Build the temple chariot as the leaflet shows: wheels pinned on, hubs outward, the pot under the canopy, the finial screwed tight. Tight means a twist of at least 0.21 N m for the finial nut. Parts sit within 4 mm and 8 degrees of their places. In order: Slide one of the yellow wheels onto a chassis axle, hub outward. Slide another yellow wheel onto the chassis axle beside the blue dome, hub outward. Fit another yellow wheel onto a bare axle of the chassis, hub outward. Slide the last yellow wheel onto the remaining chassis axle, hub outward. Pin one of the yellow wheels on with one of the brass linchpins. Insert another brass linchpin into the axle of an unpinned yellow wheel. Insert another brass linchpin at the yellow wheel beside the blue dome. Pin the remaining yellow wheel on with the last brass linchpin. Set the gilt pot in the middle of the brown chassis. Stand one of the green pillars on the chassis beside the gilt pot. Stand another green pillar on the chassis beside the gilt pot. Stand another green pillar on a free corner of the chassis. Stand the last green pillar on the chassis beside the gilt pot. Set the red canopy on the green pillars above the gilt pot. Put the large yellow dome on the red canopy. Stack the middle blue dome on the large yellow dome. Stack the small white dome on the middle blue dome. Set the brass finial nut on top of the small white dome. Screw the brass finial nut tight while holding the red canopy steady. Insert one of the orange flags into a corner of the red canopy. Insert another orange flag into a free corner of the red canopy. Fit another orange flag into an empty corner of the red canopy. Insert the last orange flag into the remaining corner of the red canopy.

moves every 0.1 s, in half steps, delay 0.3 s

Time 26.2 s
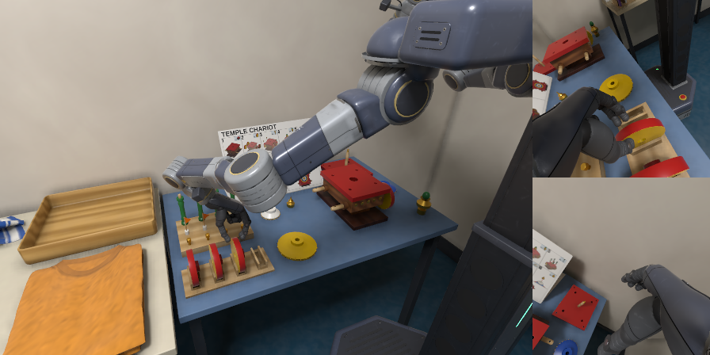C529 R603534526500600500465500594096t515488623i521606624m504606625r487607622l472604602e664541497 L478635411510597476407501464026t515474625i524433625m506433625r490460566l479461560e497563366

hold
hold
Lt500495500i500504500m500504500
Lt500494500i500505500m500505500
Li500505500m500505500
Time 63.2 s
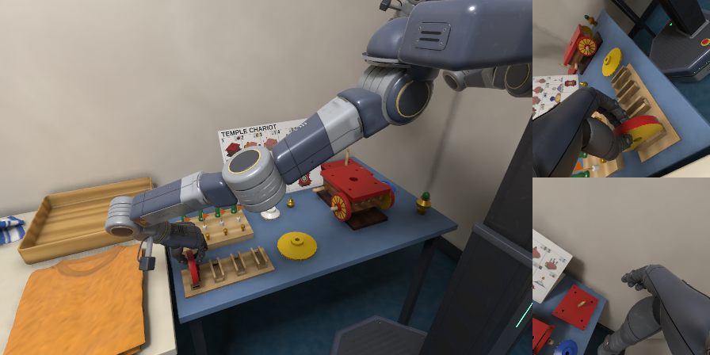C529 R603534526500600500465500594096t515488623i521606624m504606625r487607622l472604602e664541497 L450638393491596525407500464011t515467624i524442625m506442626r490459557l478459552e496560363

Le505520512
Le505518512
L503478499
L502454501
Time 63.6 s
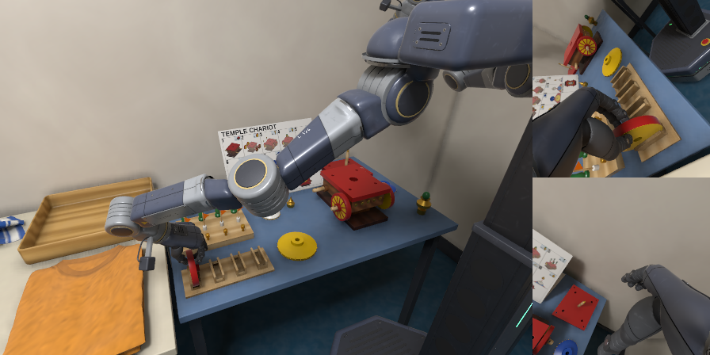C529 R603534526500600500465500594096t515488623i521606624m504606625r487607622l472604602e664541497 L450638393491596525407500464011t515467624i524442625m506442626r490458557l478459551e498564364

L502438501
L505434504498496499500
L513448520497486496500
L523470540498476495500
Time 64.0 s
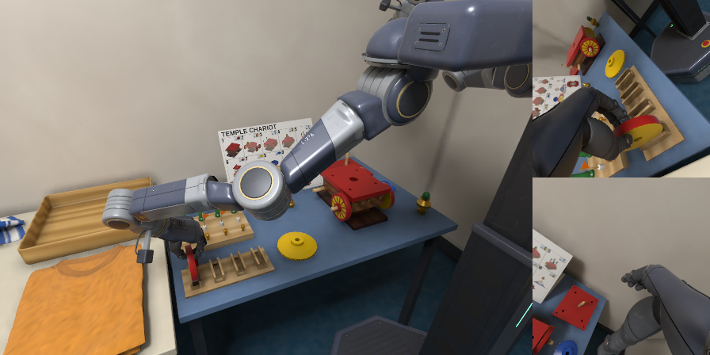C529 R603534526500600500465500594096t515488623i521606624m504606625r487607622l472604602e664541497 L450632393491597524407500464011t515467624i524442625m506442626r490458556l478459551e500566363

L528484552497468492500
L531486555496464489500
L531486555498464490500
L531486555497464492500
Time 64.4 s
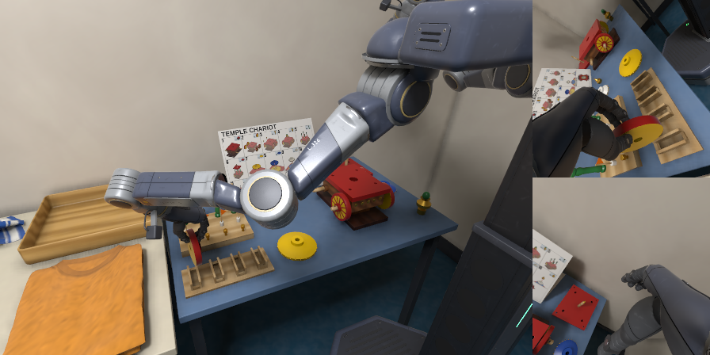C529 R603534526500600500465500594096t515488623i521606624m504606625r487607622l472604602e664541497 L453623399490597521412502452011t515467624i524442626m506442626r490458556l478459551e503568358

L531486555495464491500
L531486555498464490500
L531486555498464490500
L529486554497464492500
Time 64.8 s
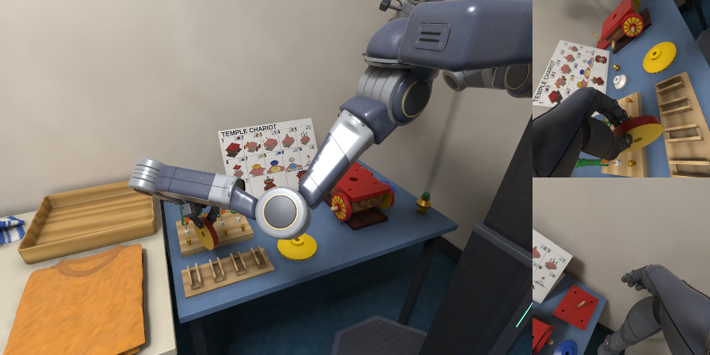C529 R603534526500600500465500594096t515488623i521606624m504606625r487607622l472604602e664541497 L459620412492599515429505430011t515467624i524442626m506442626r490458556l478459551e509576358

L529486554497466492500
L531486555496466489500t502478492i498512495r499499500
L531486555496464489500e517518511
L529486554497464492500e517516511
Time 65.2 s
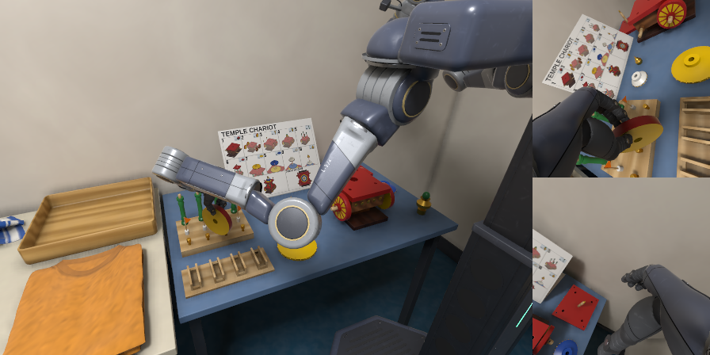C529 R603534526500600500465500594096t515488623i521606624m504606625r487607622l472604602e664541497 L465618424495599511451507413010t515467624i524442626m506442626r490458556l478459551e515582360

L530486552497464492500e517516515
L531486555497464492500e514516518
L531486555497464492500
L531486555495464491500
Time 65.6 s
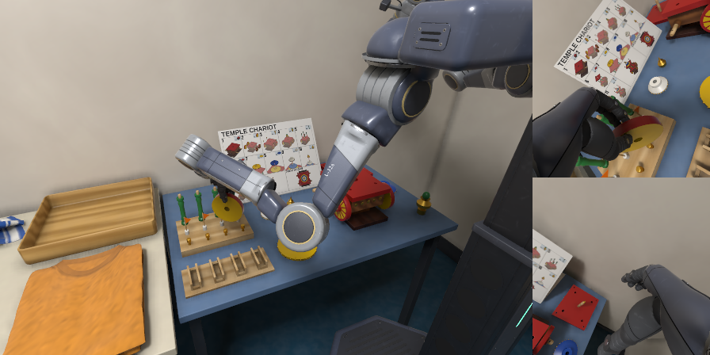C529 R603534526500600500465500594096t515488623i521606624m504606625r487607622l472604602e664541497 L471615435500600508473507404010t515467624i524442625m506442626r490457556l478459551e519587363

L529486554495464491500
L529486554497464492500
L530486552498464490500
L532488549498464490500
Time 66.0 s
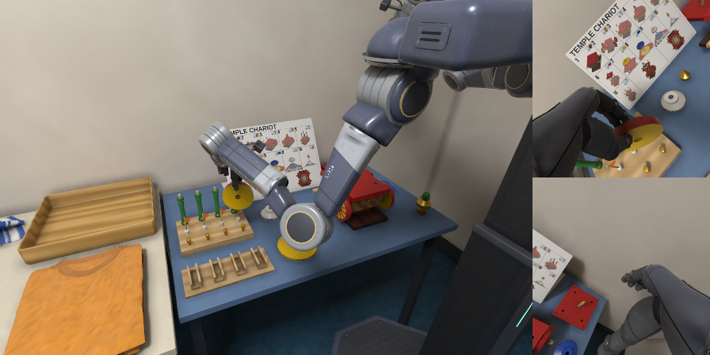C529 R603534526500600500465500594096t515488623i521606624m504606625r487607622l472604602e664541497 L478612449506600505505504400010t515467624i524442625m506442626r489457556l478459551e522590367

L534492541499464493500
L538498532504464493500
L542504523505464494500
L544508515507464495500
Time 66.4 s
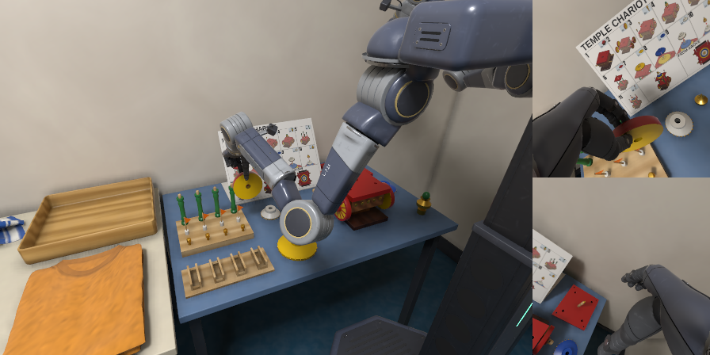C529 R603534526500600500465500594096t515488623i521606624m504606625r487607622l472604602e664541497 L483610459511599505528501404010t515467624i524442625m506442626r489457556l478459551e522592373

L546508511509464495500e562528510
L546510511509464495500e565524512
L546510511507466495500
L546510511507466495500
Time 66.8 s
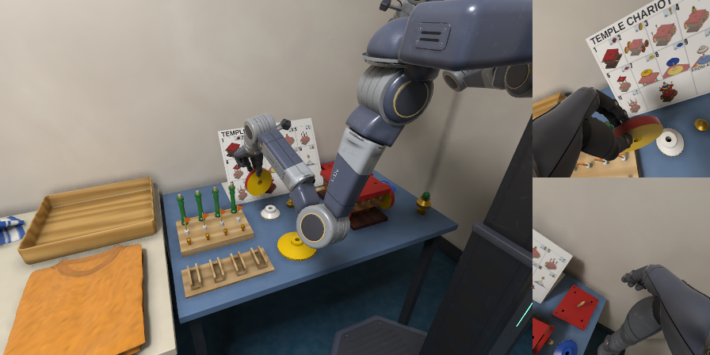C529 R603534526500600500465500594096t515488623i521606624m504606625r487607622l472604602e664541497 L493611465514598513557503418010t515467624i524442625m506442626r489457556l478459551e532597376

L546512511507464495500
L547512509509464495500
L547510509508464497500
L547510509506464496500
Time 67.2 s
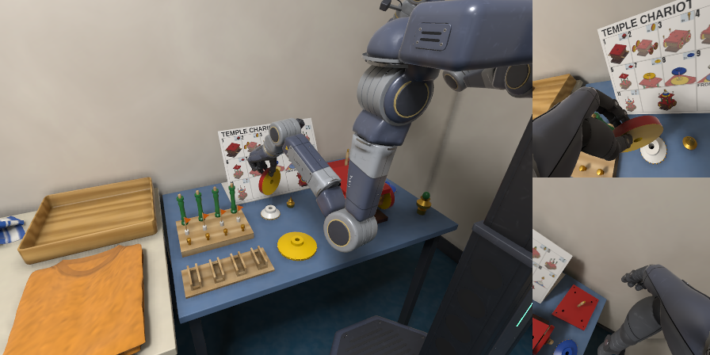C529 R603534526500600500465500594096t515488623i521606624m504606625r487607622l472604602e664541497 L503614469513597522577505436010t515467624i524442625m506442626r489457556l478459551e548603379

L546512511507466495500
L544512510509466495500e553494506
L544512510509464495500e548492506
L545512508507464495500e551488509
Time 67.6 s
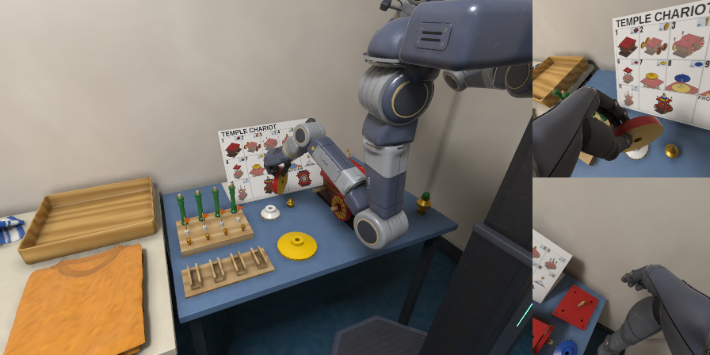C529 R603534526500600500465500594096t515488623i521606624m504606625r487607622l472604602e664541497 L513616472509595531592505460010t515467624i524442625m506442626r489457556l478459551e566604383

L547514509507464495500e556484514
L547516509509464495500
L546520511508464497500
L546524511510464498500
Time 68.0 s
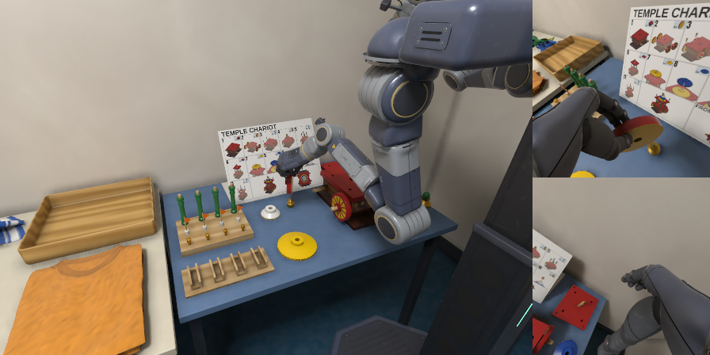C529 R603534526500600500465500594096t515488623i521606624m504606625r487607622l472604602e664541497 L523619475503592539599502486010t515467624i524442625m506442626r489457556l478459551e579602384

L544530510509464500500
L547534509508464502500
L544536510508470502500
L539538510508476502500
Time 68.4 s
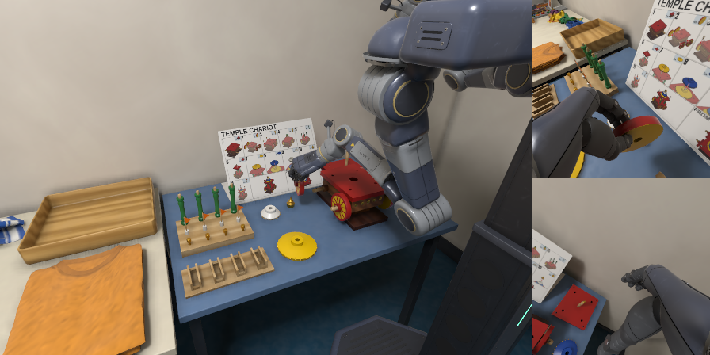C529 R603534526500600500465500594096t515488623i521606624m504606625r487607622l472604602e664541497 L531623478495590544599501511010t515467624i524442625m506442626r489457556l478459551e591597387

L531540509504484500500
L522538504
L513524502
L503508499
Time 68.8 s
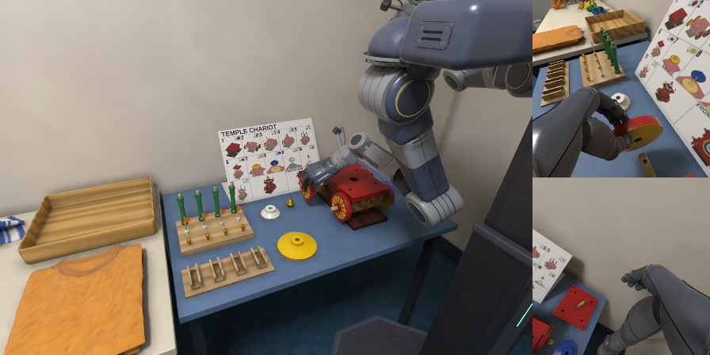C529 R603534526500600500465500594096t515488623i521606624m504606625r487607622l472604602e664541497 L542632481482587546594501535010t515467624i524442625m506442626r489457556l478459551e598594390

hold
hold
hold
hold
L497500496
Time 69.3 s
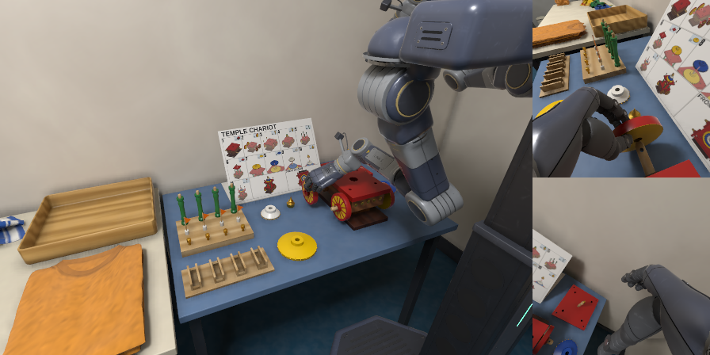C529 R603534526500600500465500594096t515488623i521606624m504606625r487607622l472604602e664541497 L544637482482587546593500536010t515467624i524442625m506442626r489457556l478459551e598593391

hold
hold
L501498498499498502500
L505500498498498504500
L511500501
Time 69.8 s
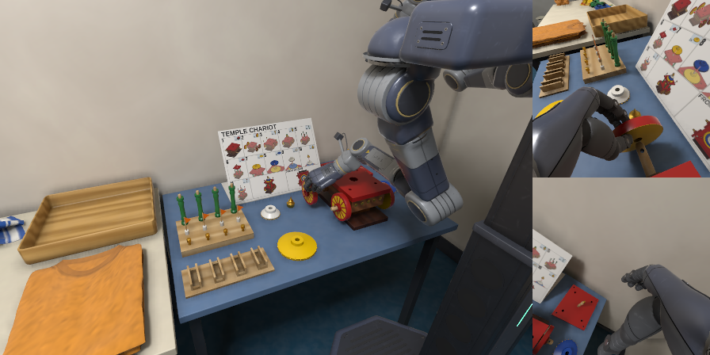C529 R603534526500600500465500594096t515488623i521606624m504606625r487607622l472604602e664541497 L543637482482587546593500536010t515467624i524442625m506442626r489457556l478459551e598593391

L514500503499500502500
L516498503
L518498504
L520500505
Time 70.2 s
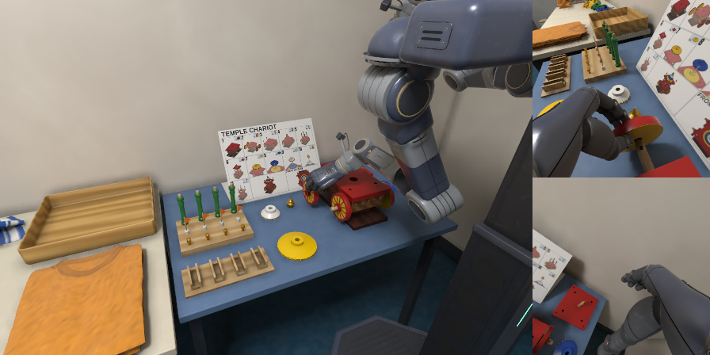C529 R603534526500600500465500594096t515488623i521606624m504606625r487607622l472604602e664541497 L545637482480587545593502536010t515467624i524442625m506442626r489457556l478459551e599593392

L521502508
L513502504
hold
hold
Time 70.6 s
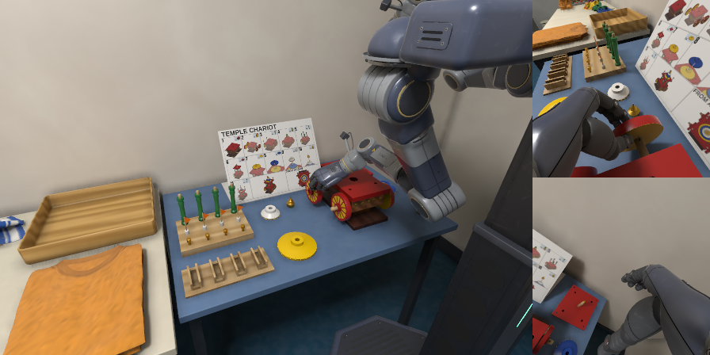C529 R603534526500600500465500594096t515488623i521606624m504606625r487607622l472604602e664541497 L549637483480587545593503537010t515467624i524442625m506442626r489457556l478459551e600592393

L500502500
L499498497500500500500
hold
hold
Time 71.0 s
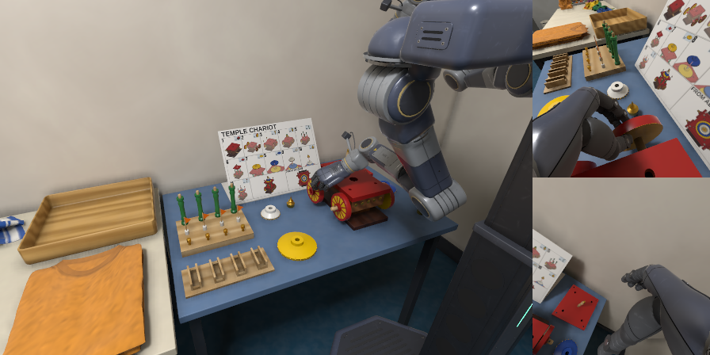C529 R603534526500600500465500594096t515488623i521606624m504606625r487607622l472604602e664541497 L550637483480587545593503537010t515467624i524442625m506442626r489457556l478459551e601592393

hold
L499500497t502481493i498511496m500510495
Lt501492498i499504499m500504498
Lt500501500i500499500m500499500
Lt500502500i500498500m499498500
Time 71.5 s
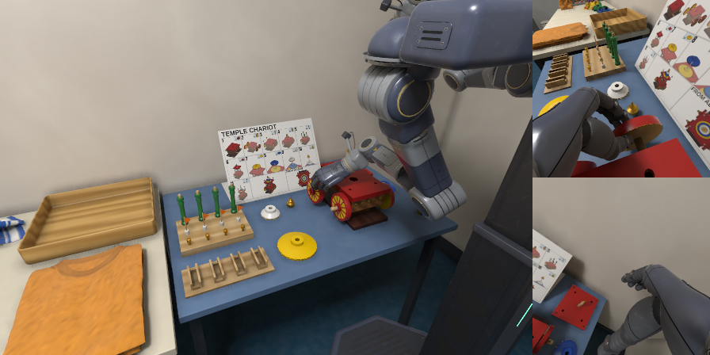C529 R603534526500600500465500594096t515488623i521606624m504606625r487607622l472604602e664541497 L550637483479587545593503537011t515467624i524442625m506442626r489457556l478459551e601592393

Lt500503500i500497500m499497500
Lt500503500i500496500m500496500
Lt500505500i500493500m500492500r500502503l500501501
Lt500503500m500494500r500501503l501502505
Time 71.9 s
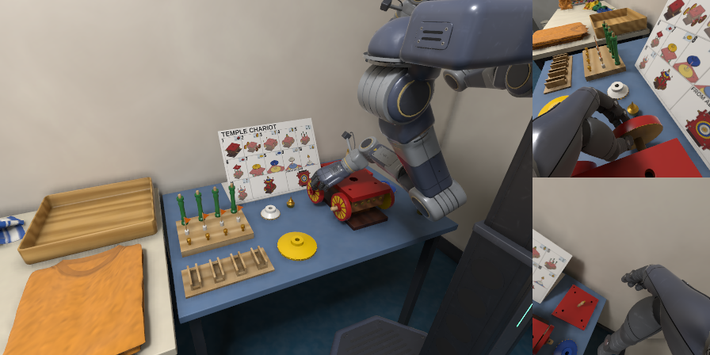C529 R603534526500600500465500594096t515488623i521606624m504606625r487607622l472604602e664541497 L550637483480587545593503537014t515470624i524440625m506440626r489457556l478459551e601592393

Lr500502507l500501504
hold
Lr500500503l500500502
L502486492503502495500r500500502
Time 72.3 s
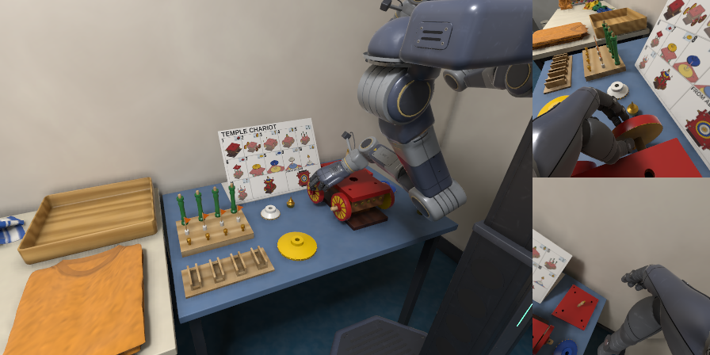C529 R603534526500600500465500594096t515488623i521606624m504606625r487607622l472604602e664541497 L550637483480587545593503537026t515474624i524433625m506433626r490458559l478460554e601592393

L506470483505506489500r500500502l501500502
L495470478506508487500
L477480478505510485500r500500502l501500502
L461494479506510483500
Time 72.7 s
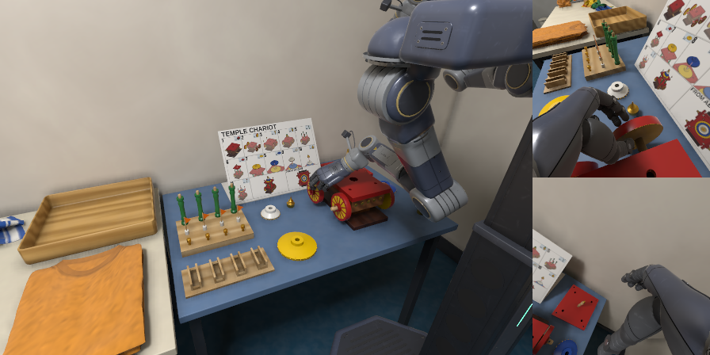C529 R603534526500600500465500594096t515488623i521606624m504606625r487607622l472604602e664541497 L550635483483587546593500536027t515474624i524433625m506432626r490459564l478460557e601592392

L453502482507510481500
L453514491507512481500l500501501
L458526500507512481500
L466538510506510483500
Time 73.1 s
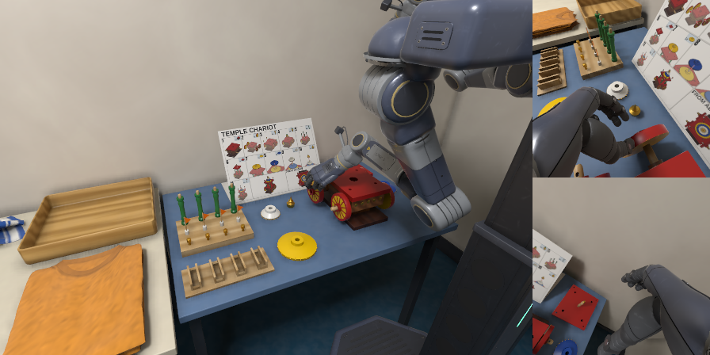C529 R603534526500600500465500594096t515488623i521606624m504606625r487607622l472604602e664541497 L545632478496586551595487528027t515474624i524433625m506432626r490459566l479460559e599593386

L475548519508508484500
L494542522506506487500
L514526518504504493500
L524510514
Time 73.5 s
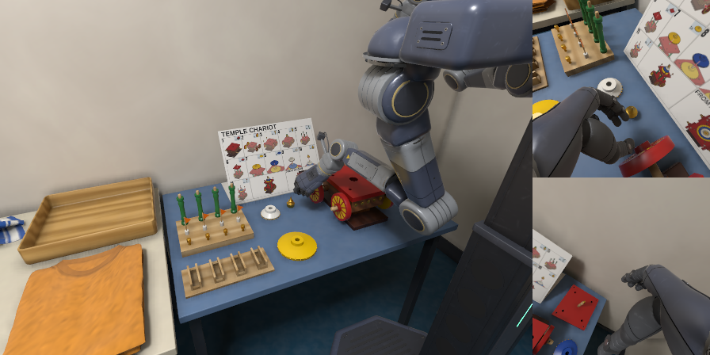C529 R603534526500600500465500594096t515488623i521606624m504606625r487607622l472604602e664541497 L538638480513583555594473519027t515474624i524433625m506432626r490459566l478461560e594596386

L531502510500502500500
L528500507
L525502508
L519502507
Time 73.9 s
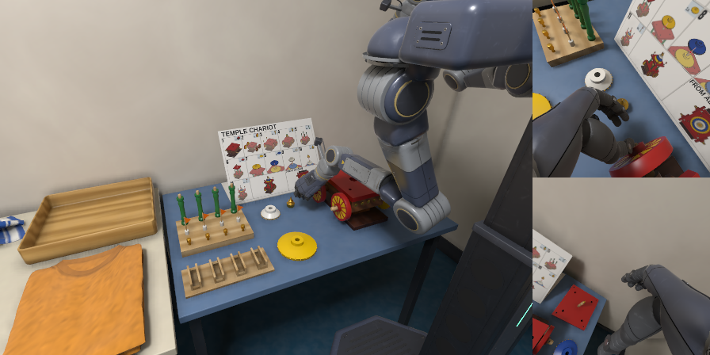C529 R603534526500600500465500594096t515488623i521606624m504606625r487607622l472604602e664541497 L540643484518581556593468516026t515473624i524433625m506432626r490459566l478461560e591597388

Lt499510502
Lt499513503
Lt499515503
Lt499516504
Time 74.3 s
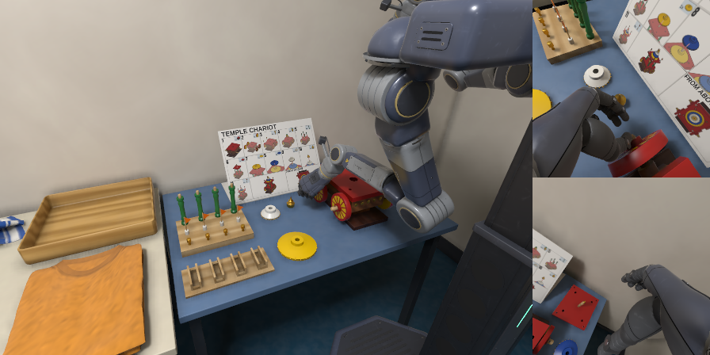C529 R603534526500600500465500594096t515488623i521606624m504606625r487607622l472604602e664541497 L543643485518581556593468516018t516465622i524433625m506432626r490459566l478461560e593596389

L513506504t499518504
L513504504t499515502
L516502503t499510501
L517502506
L517502506
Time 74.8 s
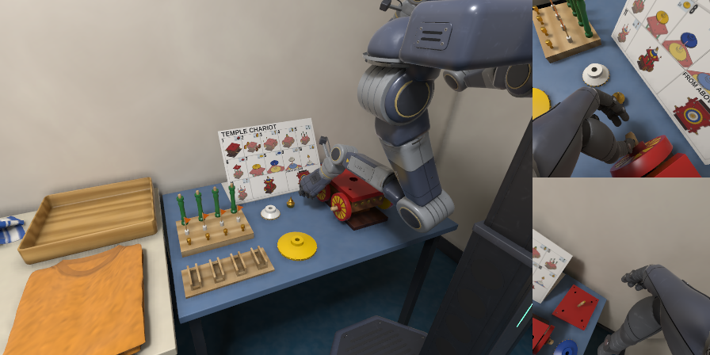C529 R603534526500600500465500594096t515488623i521606624m504606625r487607622l472604602e664541497 L544643486518581556593468516027t515474625i524433625m506432626r490459566l478461560e593596389

hold
hold
L502498496t499514501
L488492488
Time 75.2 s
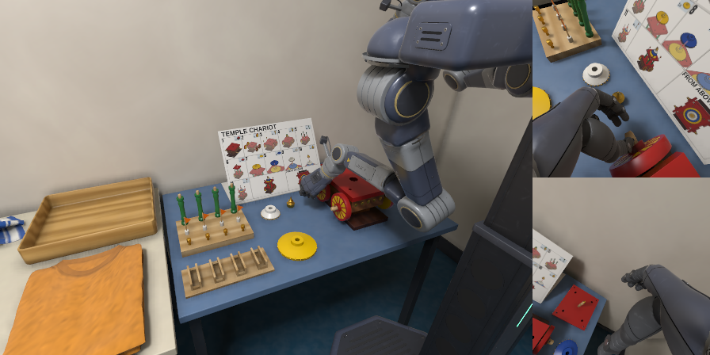C529 R603534526500600500465500594096t515488623i521606624m504606625r487607622l472604602e664541497 L545643486518581556593468516025t515472624i524433625m506432626r490459566l478461560e594596389

L485478480500500500500e491504487
L492462471t500508501
L495450464t501495500
L500448464t501490499
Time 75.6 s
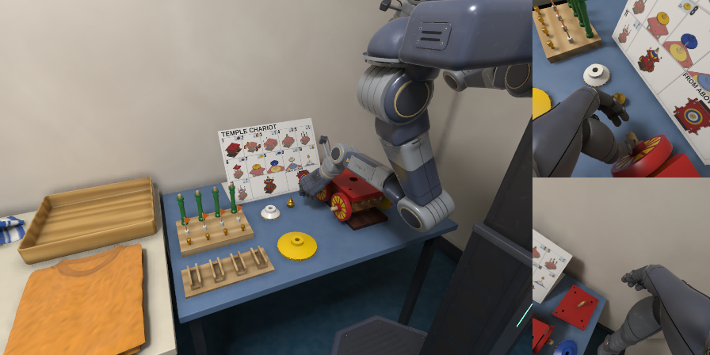C529 R603534526500600500465500594096t515488623i521606624m504606625r487607622l472604602e664541497 L544642485518581556593468516031t514478625i524433625m506432626r490459566l478461560e593596389

L501456471t501490499
L501468480t500494499
L499484488
hold
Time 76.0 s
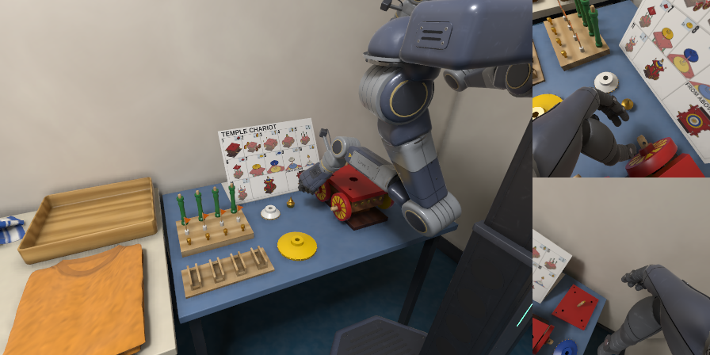C529 R603534526500600500465500594096t515488623i521606624m504606625r487607622l472604602e664541497 L543632479518581556593468516033t515480625i524433625m506432626r490459566l478461560e595595384

Lt500499500
hold
B500501500
B500508500
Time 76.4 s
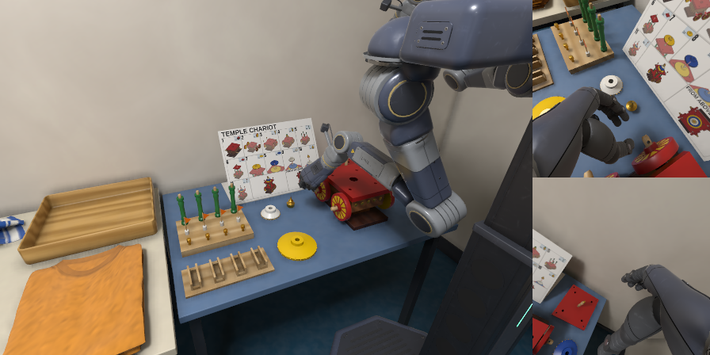C529 R603534526500600500465500594096t515488623i521606624m504606625r487607622l472604602e664541497 L543628476518581556593468516027t515474624i524433625m506432626r490459566l478461560e596595383

B501522500
L495500496 B501537500
B502549500
B502555500
B502555500
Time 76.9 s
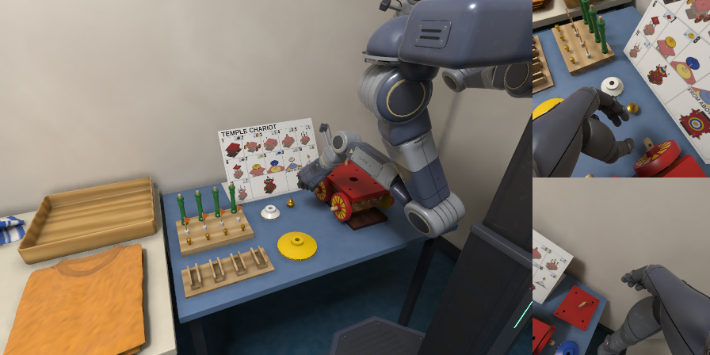C529 R601534525499600500465500594096t515488623i521606624m504606625r487607622l472604602e660541496 L540628475518581556593468516026t515474624i524433625m506432626r490459566l478461560e592595382

B501551500
B501542500
B501528500
B501512501
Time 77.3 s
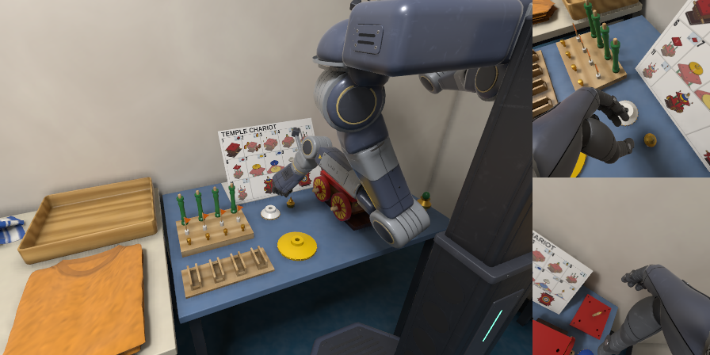C529 R576534517501600500465500594096t515488623i521606624m504606625r487607622l472604602e637540489 L516629467519581556593467516026t515474624i524433625m506432626r490459566l478461560e570595375

hold
hold
hold
hold
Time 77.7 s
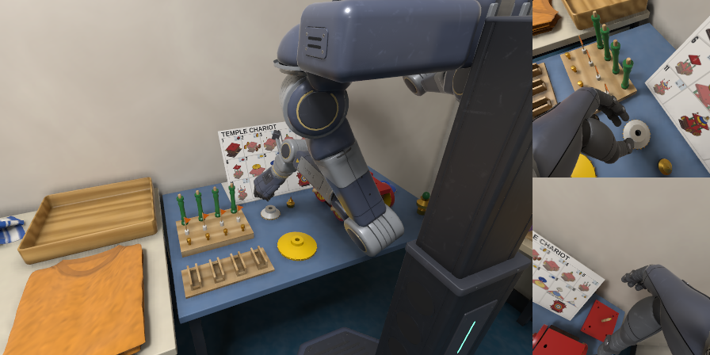C529 R563534513501600500465500594096t515488623i521606624m504606625r487607622l472604602e625541484 L503629463519581556593467516026t515474624i524433625m506432626r490459566l478461560e558595370

hold
hold
hold
hold
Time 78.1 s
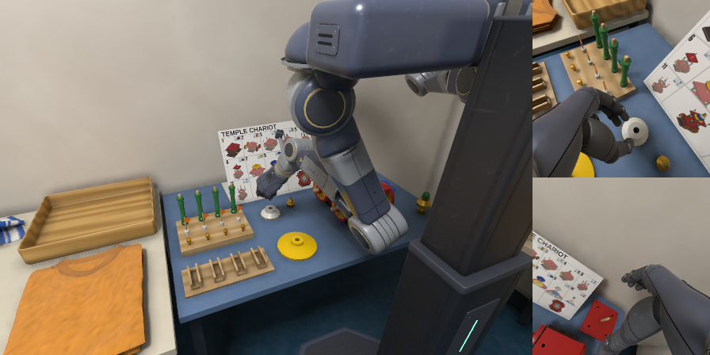C529 R566534514500600500465500594096t515488623i521606624m504606625r487607622l472604602e626541485 L505628464518581556593468516026t515474624i524433625m506432626r490459566l478461560e558595371

R518510486500498500500e521508497
R534520472500494500500e544518492
R550530458500490500500e570522485
R560538449500488500500e596518476
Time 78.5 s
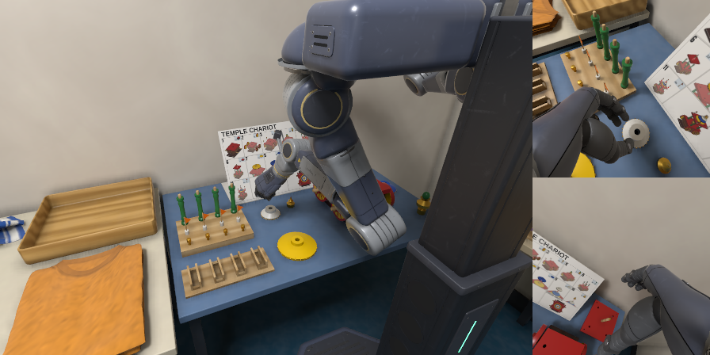C529 R565534513500600500465500594096t515488623i521606624m504606625r487607622l472604602e625541485 L504628463518581556593468516026t515474624i524433625m506432626r490459566l478461560e558595371

R566540448500488500500e608512466
R568542448500488500500e611508454
R563540448500490500500e601508447
R557536452497490501500e591506442
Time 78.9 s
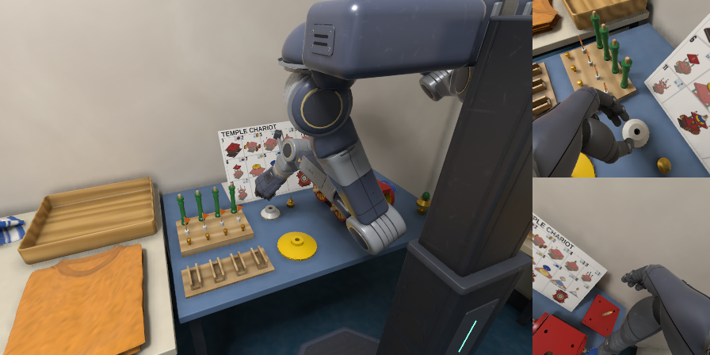C529 R575540506500600501459500591096t515488623i521606624m504606625r487607622l472604602e641544481 L505628463518581556593468516026t515474624i524433625m506432626r490459566l478461560e558595371

R543528461497492501500e573500447
R531520473498494499500e552498458
R514508485e528496478
R503502495
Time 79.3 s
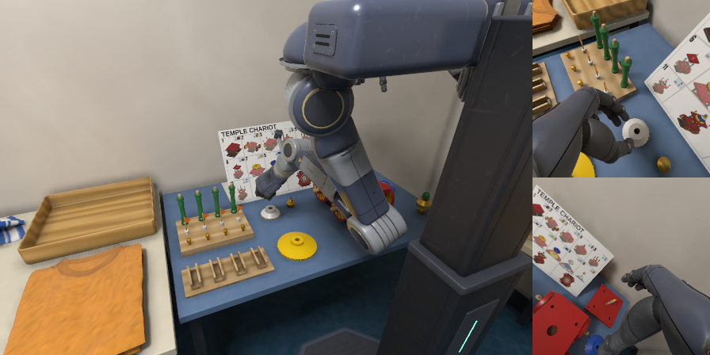C529 R588549496500600501453499588096t515488623i521606624m504606625r487607622l472604602e663546470 L505628463518581556593468516026t515474624i524433625m506432626r490459566l478461560e558595371

hold
hold
hold
hold
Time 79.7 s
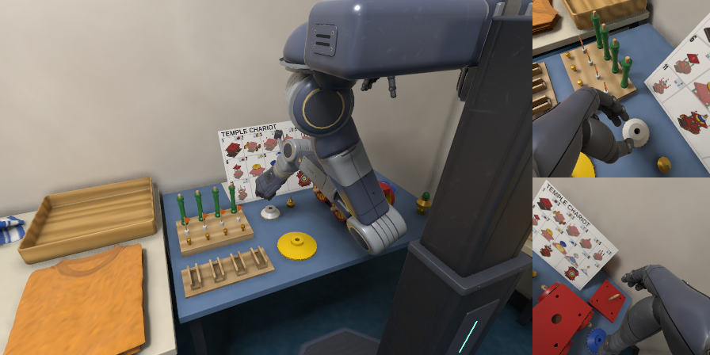C529 R594552492500600500449500586096t515488623i521606624m504606625r487607622l472604602e671546464 L505628463518581556593468516026t515474624i524433625m506432626r490459566l478461560e558595371

R498496495
R498496495
hold
hold
hold
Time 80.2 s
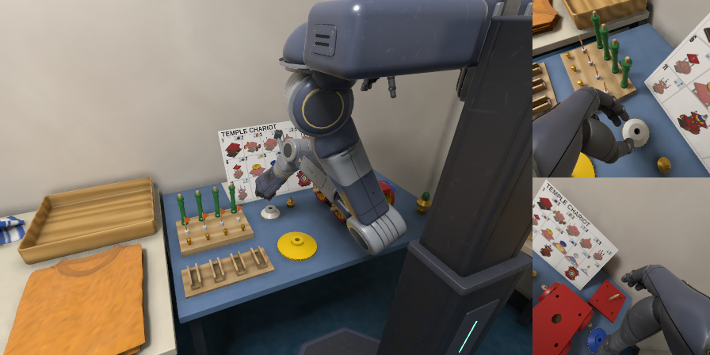C529 R593552492500600500450500586096t515488623i521606624m504606625r487607622l472604602e671546464 L505628463518581556593468516026t515474624i524433625m506432626r490459566l478461560e558595371

L496498498
L492494503502502501500e487508500
L488490505504502502500e474514498
L485488508503504504500e465516499
L482486509505506504500e458518499
L480484510505506504500e450520498
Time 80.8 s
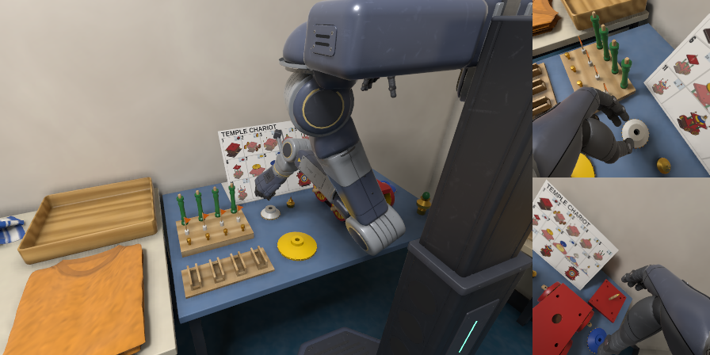C529 R593552491500600500450500586096t515488623i521606624m504606625r487607622l472604602e670546464 L504628464518581556593468516026t515474624i524433625m506432626r490459566l478461560e557595371

L479482512505508504500e438522499
L476480513504508506500e429520499
L477480511502510505500e421518497
L479482507499512506500e413514495
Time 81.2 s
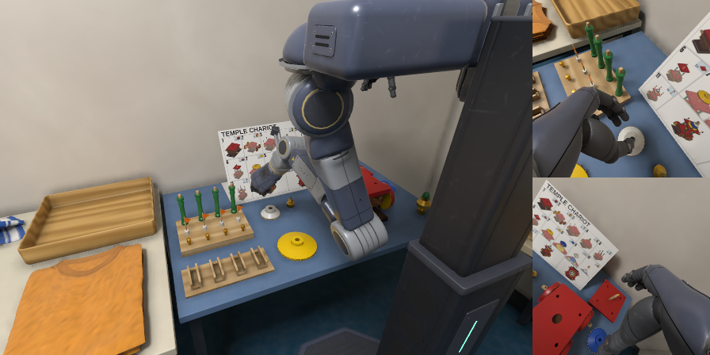C529 R593552491500600500449500586096t515488623i521606624m504606625r487607622l472604602e670546464 L501625466518580558595471511026t515474624i524433625m506432626r490459566l478461560e548599370

L478484505498514508500e407508495
L479486501496516507500e403502493
L480490495494516508500e399496493
L478492489491516509500e397488492
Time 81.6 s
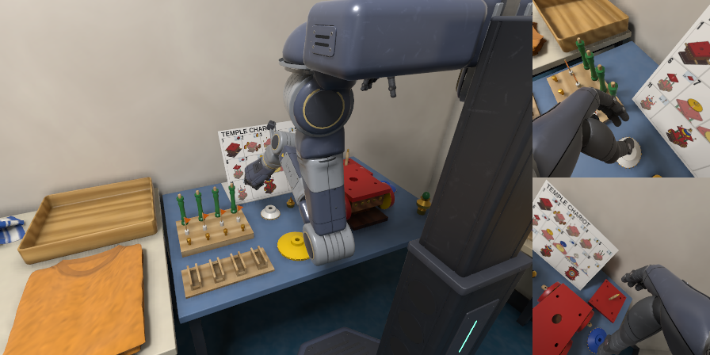C529 R593552491500600500450500586096t515488623i521606624m504606625r487607622l472604602e670546464 L496621469518580557597475504026t515474624i524433625m506432626r490459566l478461560e531603370

L477498482487514509500e397478492
L478500476484514510500e397470492
L475504470481514511500e401464494
L470506465480512510500e405458494
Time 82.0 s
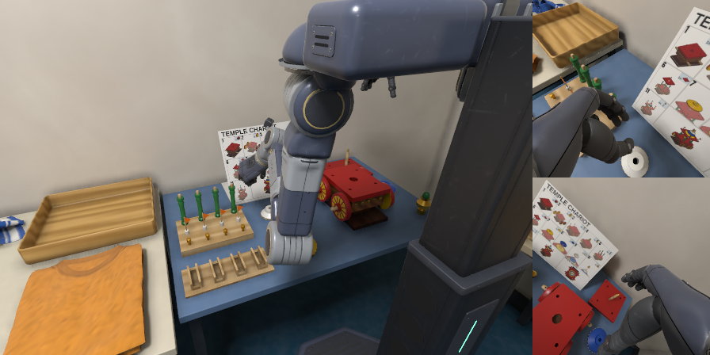C529 R593552491500600500450500586096t515488623i521606624m504606625r487607622l472604602e670546464 L491619469519584551598482493026t515474624i524433625m506432626r490459566l478461560e509602368

L468508460477510511500e414452494
L466508456477508511500e420448494
L465506454477506511500e427446494
L464504451477504511500e436446495
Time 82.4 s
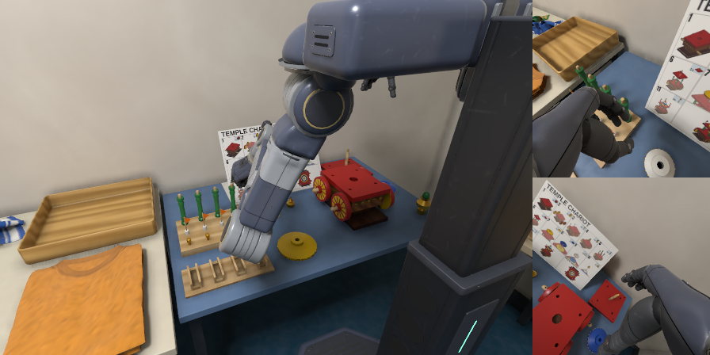C529 R593552491500600500450500586096t515488623i521606624m504606625r487607622l472604602e671546464 L485620462517591537598488485026t515474624i524433625m506432626r490459566l478461560e487595366

L464502451477502511500e444448497
L465500454480500510500e454450498
L468498460482500509500e461454499
L473498464483500507500e469460500
